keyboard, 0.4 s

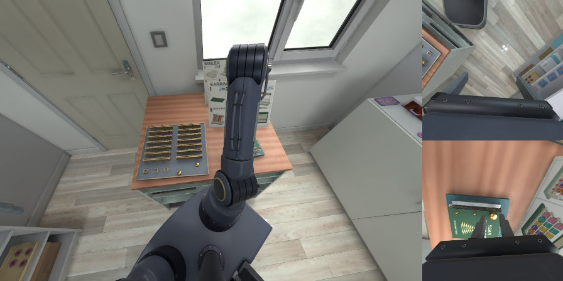R 168 665 507, 0 100 0, -40 0 92, 30. L -607 455 17, 0 100 0, -69 0 -72, 110. Base. Head -46 56. Camera 756, 0 83 56, 100 0 0

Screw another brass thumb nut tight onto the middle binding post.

R> a61 r7 s40 q13
